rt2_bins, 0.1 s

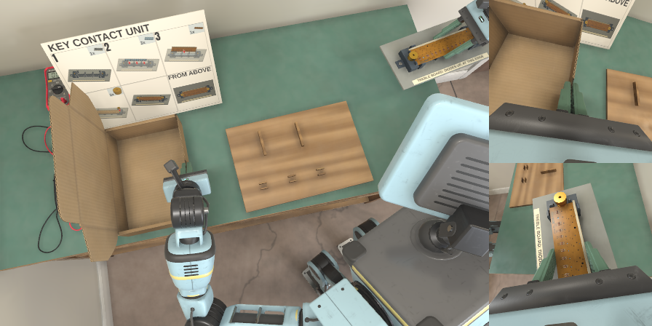R 510 -446 159, 14 64 -76, 98 -20 1, 53. L 621 357 111, 64 -25 -73, -36 -93 0, 3. Base. Camera 353 355 1049, 20 -14 -97, -55 -83 1

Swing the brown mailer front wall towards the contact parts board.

0 128 128 128 128 128 128 155 125 123 129 129 128 126 255 128 128 128
